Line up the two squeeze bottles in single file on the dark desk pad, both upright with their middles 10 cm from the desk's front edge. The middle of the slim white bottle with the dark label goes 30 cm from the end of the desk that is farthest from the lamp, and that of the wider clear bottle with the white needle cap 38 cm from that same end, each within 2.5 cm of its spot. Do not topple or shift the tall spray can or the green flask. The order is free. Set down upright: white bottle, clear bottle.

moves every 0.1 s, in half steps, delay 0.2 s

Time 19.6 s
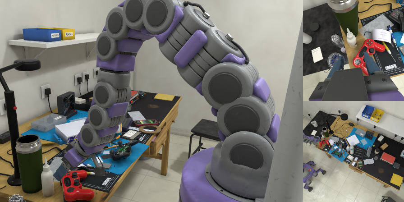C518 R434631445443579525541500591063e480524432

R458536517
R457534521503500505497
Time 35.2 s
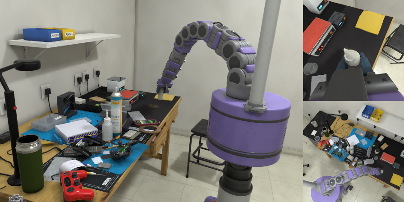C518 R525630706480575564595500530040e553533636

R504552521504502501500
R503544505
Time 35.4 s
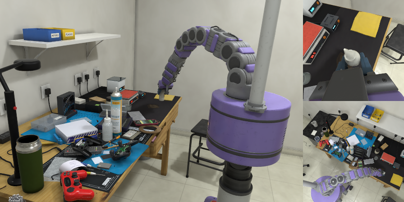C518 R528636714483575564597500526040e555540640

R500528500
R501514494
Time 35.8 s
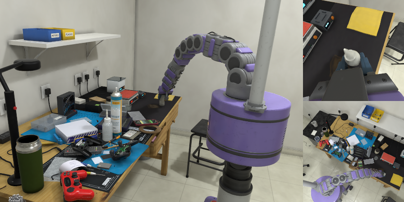C518 R528646717484574565597500524040e554551642

R501502492498500500528
hold
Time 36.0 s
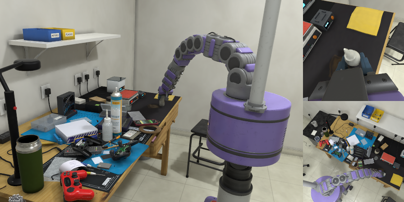C518 R528646717484574566597500524040e554551642

hold
hold
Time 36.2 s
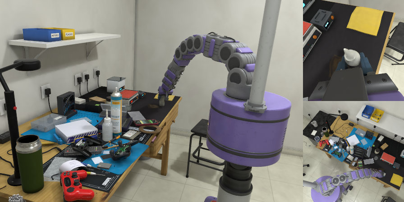C518 R528646717484574565597500524045e554552642

R503498494
hold
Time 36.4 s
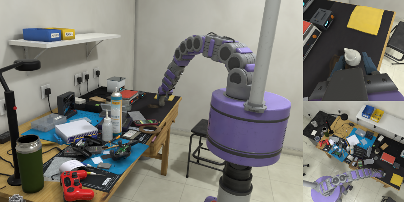C518 R528646717484574565597500524059e554552642

R503494493
R506480479
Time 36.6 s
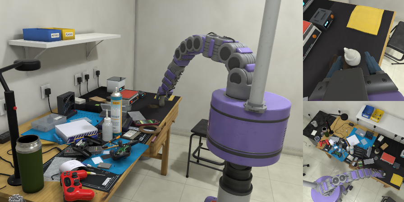C518 R528647717484574565597500524068e554552642

R509462461
R513440441500500502500
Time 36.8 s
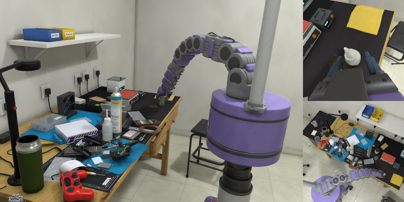C518 R528646716484574565597500524068e554550642

R514430423
R508436412500502500500e474428434
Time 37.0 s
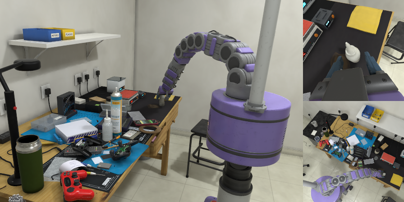C518 R529643713484574565597500524068e555546641

R498450402
R487464398500504498500
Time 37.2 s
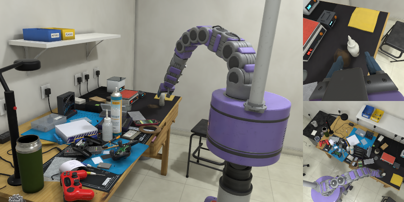C518 R530636705483574565597501525068e554537636

R475476394500506498503
R469488393500506498500
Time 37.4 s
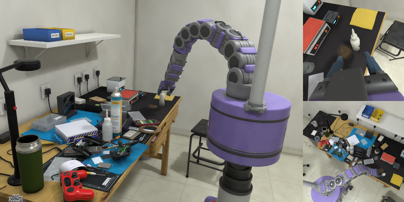C518 R529630692483574565597501524068e547528623

R467490392500506498500
R465488394500506500500
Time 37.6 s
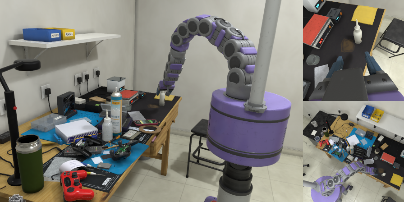C518 R527628684484574566597501522071e544526618

R465488394502506500500
R467492394500506498500
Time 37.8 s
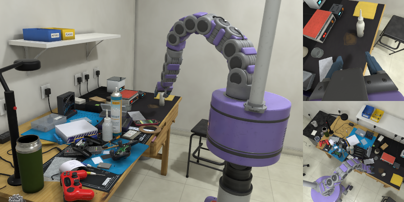C518 R523627672486574566598500521071e537525609

R465490394500506498503
R465490392500506498500
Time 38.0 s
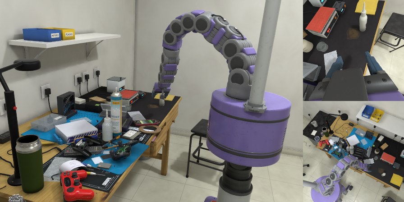C518 R519626661487573567598501519071e531524598

R467490392500506498500
R465490394500506500500
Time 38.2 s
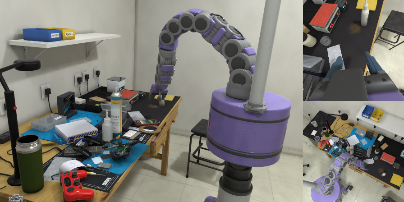C518 R514625647489573567599500516074e523522581

R465490394502506500500
R465490394502506500500
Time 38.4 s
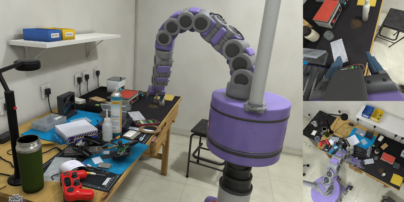C518 R510625635491573568599500514074e519522570

R465490394500504500503
R465492394500504500500
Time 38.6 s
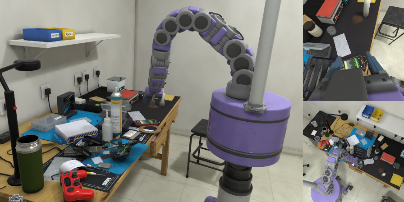C518 R507624627491573568599500513074e518521565

R467494396500506500500
R469494396500506500500
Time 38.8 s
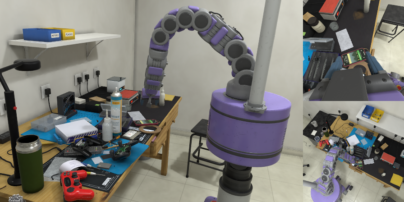C518 R501623612493573568599500511077e514519553

R468494398500506500500
R466496398502506500500
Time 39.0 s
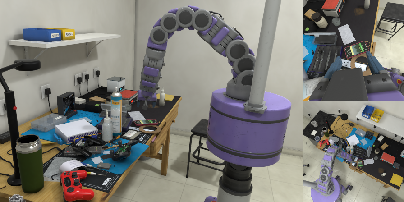C518 R498623603494572569600500509077e513519549

R464498400502506500500
R466500400500506500500e484516414
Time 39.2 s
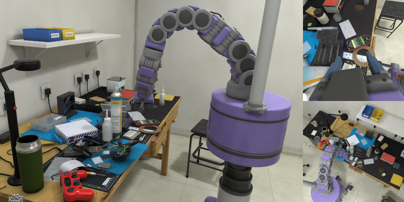C518 R495622592496572569600500506077e511519541

R462500401502506500500
R453504406502506500500
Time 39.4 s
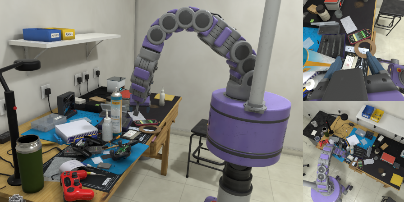C518 R489622578498572570600500503077e509520528

R439504415502506502500
R425508433502504502500
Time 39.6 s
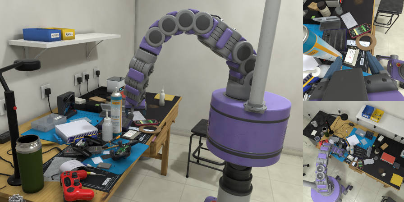C518 R484623567500571570600500500077e507523519

R414512449502504502500
R410514471
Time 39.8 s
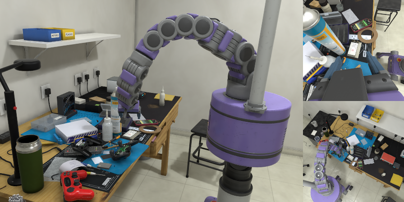C518 R477624558502571570600500497077e504528512

R411512485502500502500
R428510493502500502500
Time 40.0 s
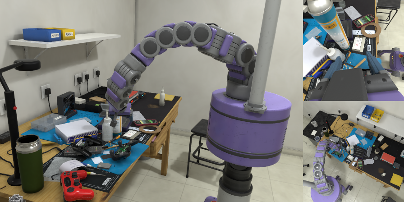C518 R467625553504571570600499495077e500535507

R447508498
R469502502
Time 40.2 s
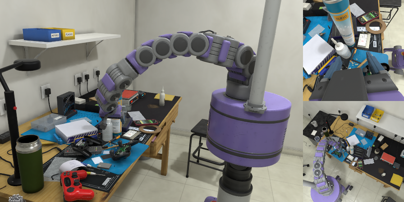C518 R460626551505571570600499494077e498539506

R489500504
Re495502507
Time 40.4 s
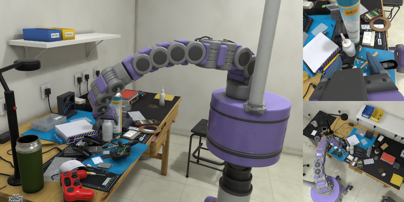C518 R453628551505571570600499493077e496546505

hold
hold
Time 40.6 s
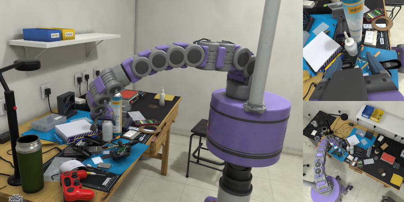C518 R452628551505571571600500494077e496546505

hold
hold
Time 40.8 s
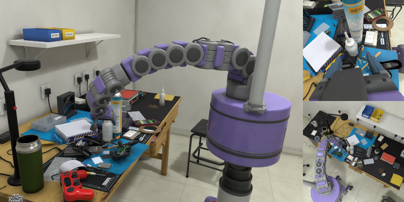C518 R452628551504571571600500495077e495545506

R503496505
hold
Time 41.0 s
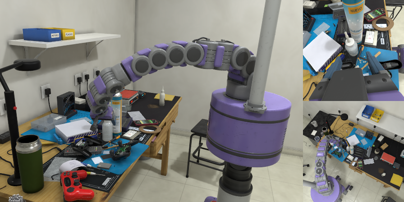C518 R452628551504571571600500495077e495545506

hold
R502496502
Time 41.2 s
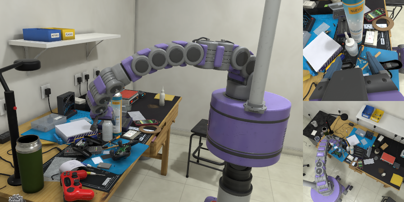C518 R452628551504571571600500494077e495545506

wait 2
R503514517
R502530533
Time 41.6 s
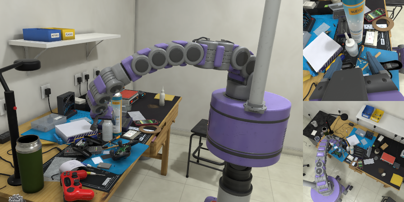C518 R452628551504571571600500494077e495545506

R500542545
R499546549
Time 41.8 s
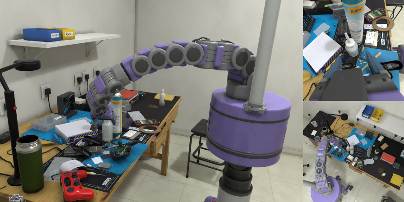C518 R452629552504570571600500494077e495546507

R501544547
R504536543500500500496
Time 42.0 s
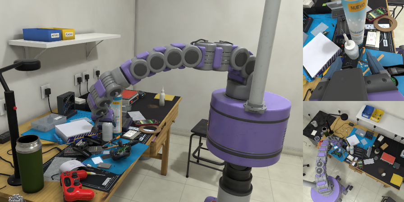C518 R452634557504570571600500494077e494550510

R504524535
R503518527
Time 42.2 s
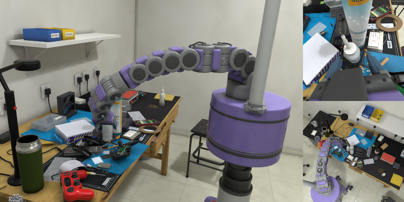C518 R452641564505570571600500494077e493557515

R503508515
hold
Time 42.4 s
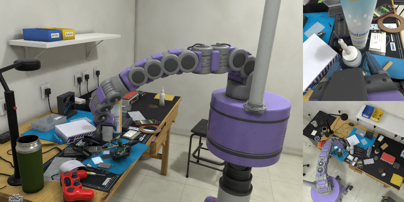C518 R452643567505570571600500494073e493559517

R504498501
R504498501500500502495
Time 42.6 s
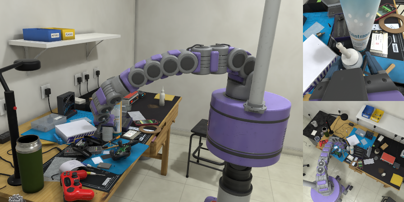C518 R452644568505570571600500494073e493559517

hold
R502496502500500500495
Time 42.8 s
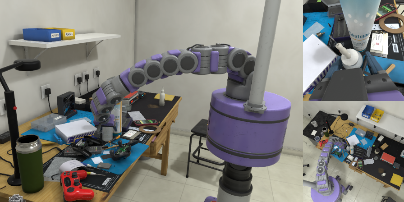C518 R452644568504570571600500494073e493559517

R502496502500500500495
R502496500
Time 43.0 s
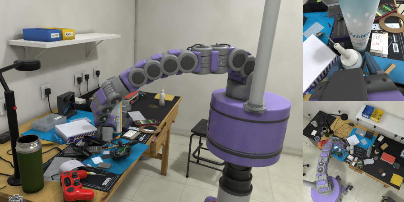C518 R452644568504571571600500494068e493559517

R502496500500500500495
hold
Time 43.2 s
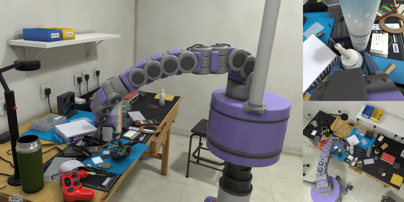C518 R452644569504571571600500494063e493559517

R504498501500500500495
hold
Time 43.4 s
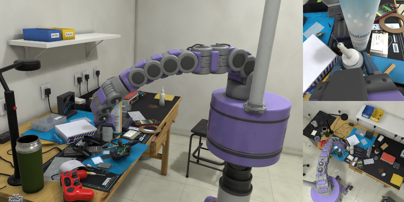C518 R452644568504570571600500494058e493559517

hold
R502494502
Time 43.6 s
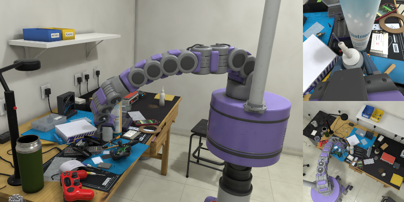C518 R452644568504570571600500494057e493559517

R502476500500500500495
R503452496
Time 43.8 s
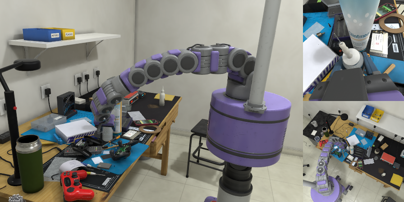C518 R452644568504570571600500494057e493559517

R506430491
R513418486
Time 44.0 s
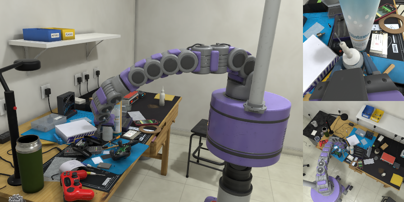C518 R452641568504570571600500494056e493554517

R529422475500500500505
R539430465
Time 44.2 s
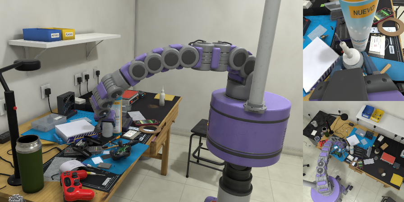C518 R453634567504570571600500495056e494545517

R539450467500502498500
R531470477
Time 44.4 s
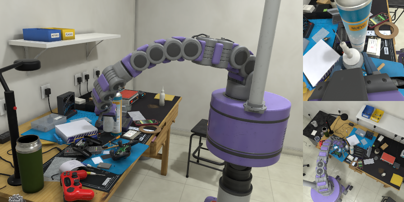C518 R456626564502571571600501496056e497536515

R516484489
hold
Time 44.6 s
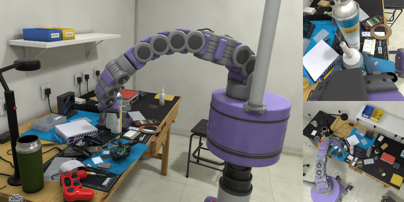C518 R460622560503570571600500495056e498532513

hold
hold
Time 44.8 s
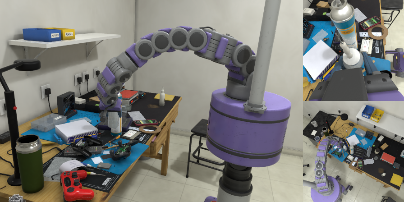C518 R461621559504570571600500495056e498531513

hold
hold
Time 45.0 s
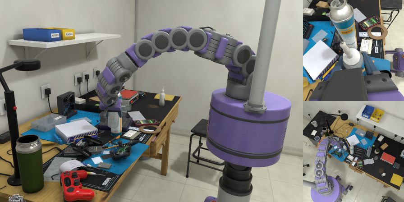C518 R461621559504570571600500494056e498532513

R502496498
hold
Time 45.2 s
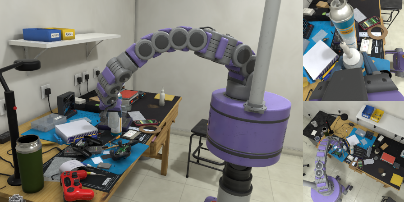C518 R461621559504570571600500494056e498532513

hold
hold
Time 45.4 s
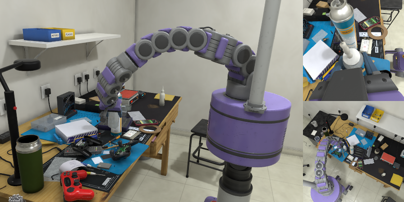C518 R461621559504570571600500494056e498532513

R524496502
R550496507
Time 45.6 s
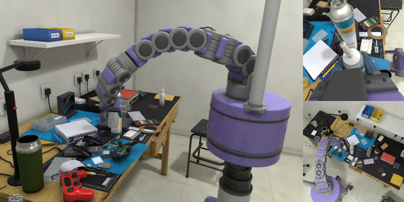C518 R461621559504570571600500494056e498532513

R576496516
R588494529498500500500
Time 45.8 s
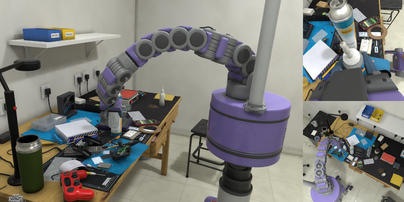C518 R462621559504570571600500495056e499531513

R588494549
R578494572500500498500
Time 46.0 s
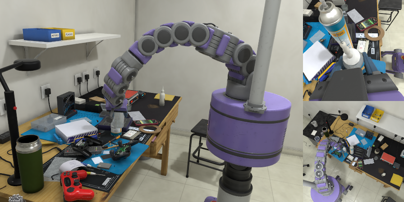C518 R472621561502570571600501496056e504524517

R559496588
R543496598
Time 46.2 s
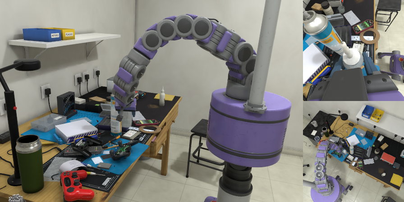C518 R481620567502571571600501496056e506521523

R538496603498500500500
R533498604
